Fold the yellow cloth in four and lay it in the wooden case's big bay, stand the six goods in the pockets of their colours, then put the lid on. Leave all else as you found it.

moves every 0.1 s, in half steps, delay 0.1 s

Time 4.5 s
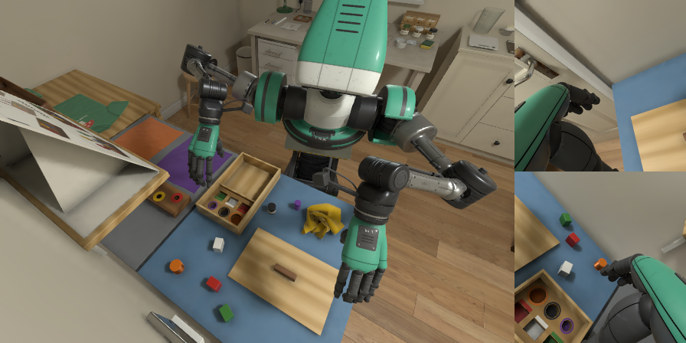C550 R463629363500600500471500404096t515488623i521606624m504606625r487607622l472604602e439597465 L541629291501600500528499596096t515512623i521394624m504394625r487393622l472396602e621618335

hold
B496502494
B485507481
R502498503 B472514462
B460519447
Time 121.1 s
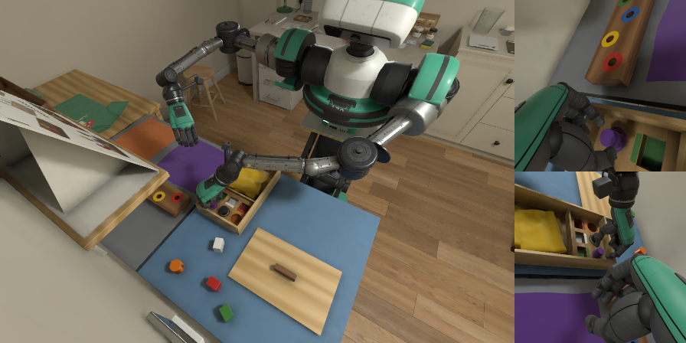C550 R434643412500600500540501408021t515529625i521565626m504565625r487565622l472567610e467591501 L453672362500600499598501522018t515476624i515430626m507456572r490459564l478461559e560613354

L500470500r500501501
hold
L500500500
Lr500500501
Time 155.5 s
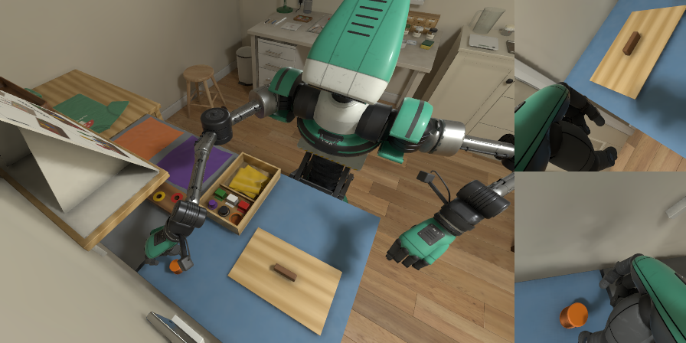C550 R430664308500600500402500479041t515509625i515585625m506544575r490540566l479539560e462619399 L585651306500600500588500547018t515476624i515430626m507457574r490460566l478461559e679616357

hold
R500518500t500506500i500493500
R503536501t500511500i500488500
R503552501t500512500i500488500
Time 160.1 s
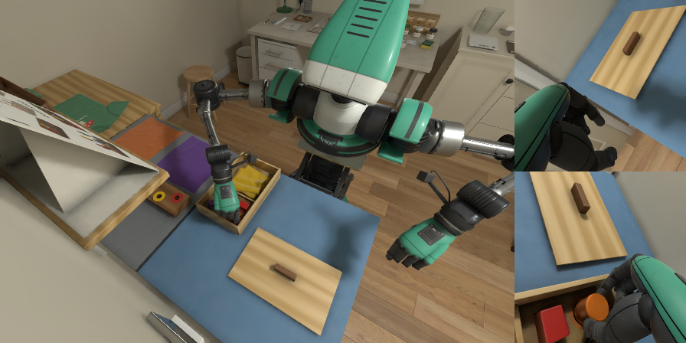C550 R474673348501600500521500402018t516524624i515569625m506545563r489542556l478541551e445625452 L585651306500600500588500547018t515476624i515430626m507457574r490460566l478461559e679617357

R500512500
R500508500
hold
hold
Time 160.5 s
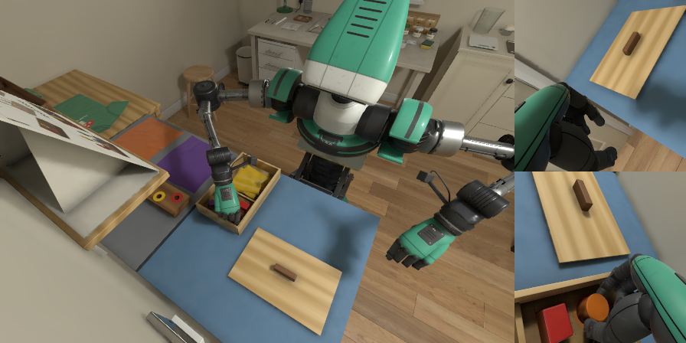C550 R474675348501600500521500402018t515524624i515569625m506545563r490543556l478541551e445626452 L585651306500600500588500547018t515476624i515430626m507457574r490460566l478461559e679617357

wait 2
Rt501512497i502487497
Rt500504499i500496499
Rt500499500i500501500
Rt500499500i500502500
Rt500498500i500502500
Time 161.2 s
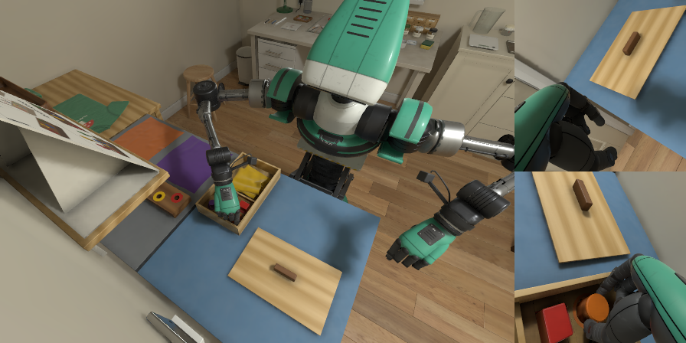C550 R474674348501600500521500402021t515522624i515570625m506545563r490543556l478541551e445626452 L585651306500600500588500547018t515476624i515430626m507457574r490460566l478461559e679617357

Rt500498500i500502500
Rt500496500i500504500m500499502r500499502l500500501
Rm500499506r500497503
Rt500498500r500498506l501498505
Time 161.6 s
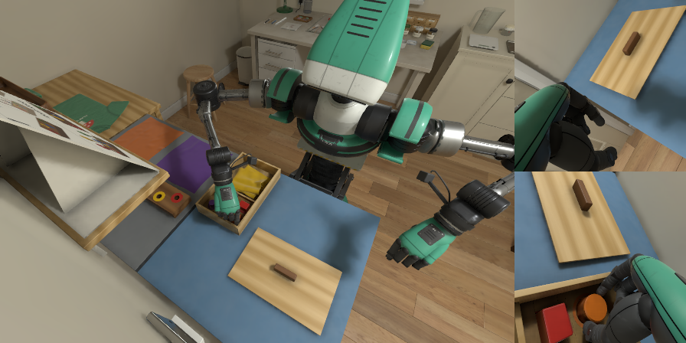C550 R474674348501600500521500402024t515519624i515573625m506544564r490542557l478541552e445626452 L585651306500600500588500547018t515476624i515430626m507457574r490460566l478461559e679617357

Ri500503500m500500506r500500504l501499503
R502496499m500500506r500500503
R502484499i500503500r500500502l501499503
R502470499i500503500r500500502
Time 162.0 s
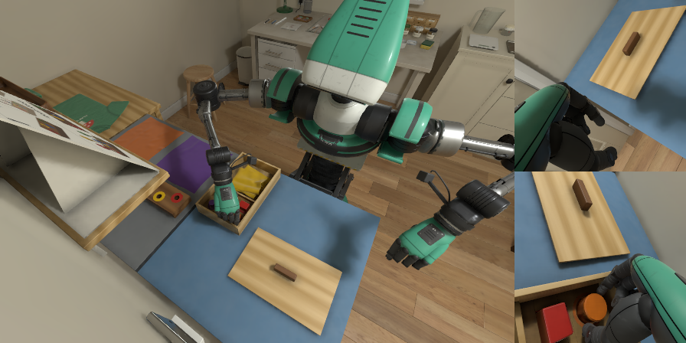C550 R474674348501600500520500402026t515518624i515574625m506544572r490541562l478540555e445626452 L585651306500600500588500547018t515476624i515430626m507457574r490460566l478461559e679617357

R500454500i500503500m500500501r500500502
R500450500i500501500r500500502l500500502
R500464500i500499500r500500502
R500486500
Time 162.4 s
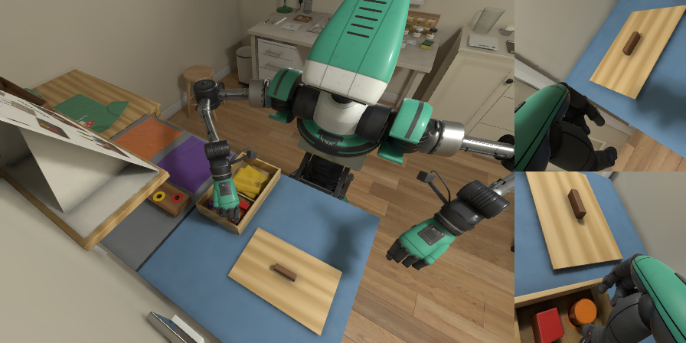C550 R474665348500600500521500402027t515518624i515577625m506544574r490541565l479539559e445624452 L585651306500600500588500547018t515476624i515430626m507457574r490460566l478461559e679617357

hold
hold
hold
Rt500499500i500502500m500500501
Rt500492502i502510502m499501514
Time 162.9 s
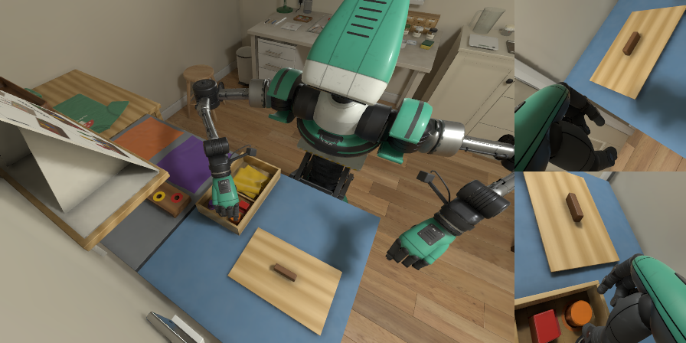C550 R474665348500600500521500402027t515518624i515576625m506544574r490541566l479539559e445624452 L585651306500600500588500547018t515476624i515430626m507457574r490460566l478461559e679617357

Rt500481501i504520501m498514535
Rt501476499i506522499m499544546
Rt501479497i506519497m501554534
Ri505511498m502546515
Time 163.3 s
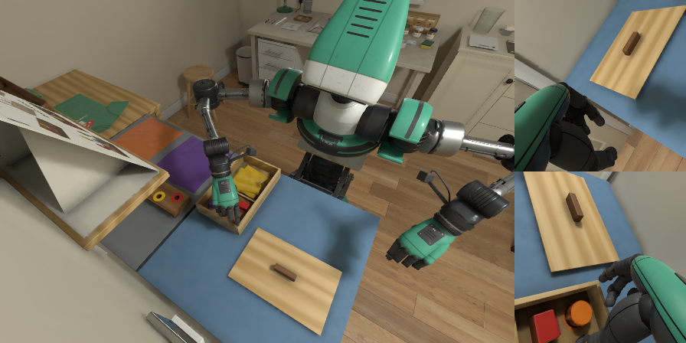C550 R474665348500600500521500402082t515494624i521601625m505581623r490541566l479539559e445624452 L585651306500600500588500547018t515476624i515430626m507457574r490460566l478461559e679617357

Rm501524502
Rm500510500
Rt500499500
Rt500504501i500498501m500499500
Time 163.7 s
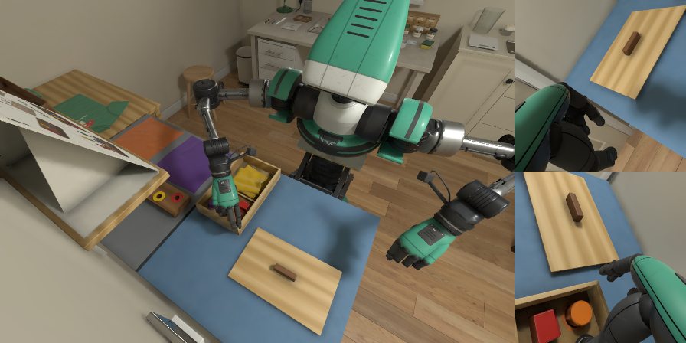C550 R474665348500600500521500402096t515488623i524605625m506606626r490541566l479539559e445624452 L585651306500600500588500547018t515476624i515430626m507457574r490460566l478461559e679617357

R509498489500506500500t500512502i500493501m500493500e499492488
R524498472500514500500t500516501i500488501m500489500
R547496447500524500500t500512500i500488500m500489500
R565500428500534500500t500509500i500490500m500489500
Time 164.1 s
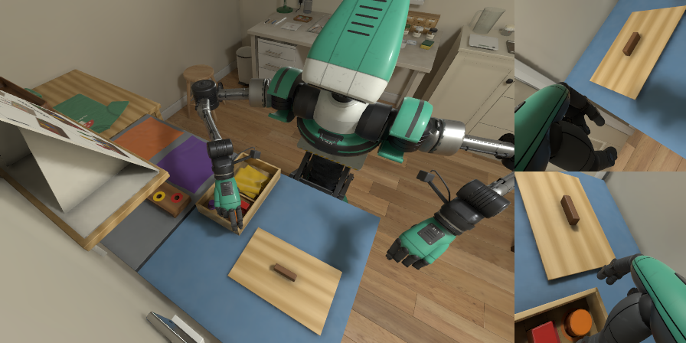C550 R478664343501600500512500401076t515503625i524593626m506595626r490541566l479539559e445623445 L585651306500600500588500547018t515476624i515430626m507457574r490460566l478461559e679616357

R580498411499540503500t500511500i500490500m500488500
R586496402499546503500t500507500i500489500m500488500e529492356
R591494398498548501500t500505500i500490500m500488500e548486348
R592494396498548501500t500503500i500496500m500495500e567486347
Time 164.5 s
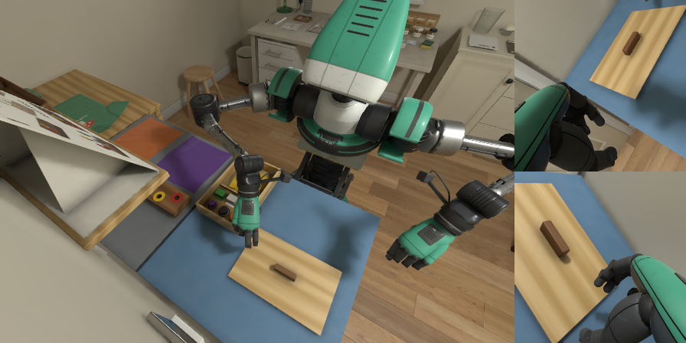C550 R495664324501600500481501402053t515512625i524580626m506580626r490541566l479539559e450622418 L585651306500600500588500547018t515476624i515430626m507457574r490460566l478461559e679616357

R587496403499546503500i500496500m500496500e580488360
R580496411499544503500t500503500e588490379
R562494430497534502500t499500500e577490410
R544496451497524502500t500506499i500496499m500496499r500500499l500500499
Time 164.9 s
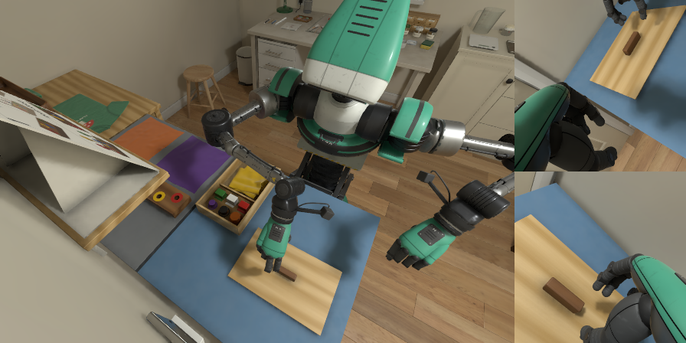C550 R511663306501600500454501411046t515515625i524576626m506576626r490541566l479539559e467620393 L585651306500600500588500547018t515476624i515430626m507457574r490460566l478461559e679616357

R522498476498514501500t500502500i500500499m501500500r500499500l501500500
R509498489i500501500m500501500
Rm500502500r500500501l500500501
hold
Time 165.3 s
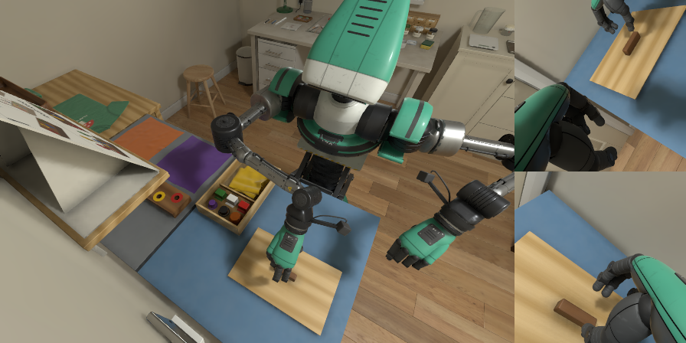C550 R514663302501600500448500414044t515517625i524576625m506576625r490540566l479539560e471620389 L585651306500600500588500547018t515476624i515430626m507457574r490460566l478461559e679616357

hold
R498518501t500505500i500496500m500496500
R498540501t500506500i500495500m500495500
R499560503500502500500t500506500i500495500m500495500
R501562502t500505500i500495500m500495500
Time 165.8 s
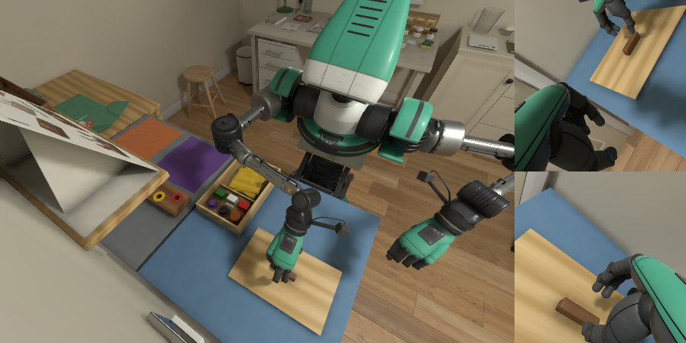C550 R513668303500600500448500414036t515522625i524572625m506572625r490540566l478539560e471623389 L585651306500600500588500547018t515476624i515430626m507457574r490460566l478461559e679616357

R501556502t500505500i500495500m500495500
R500540500t500505500i500495500m500495500
R500520500t500505500i500495500m500495500e502502499
R500506500t500505500i500495500m500495500
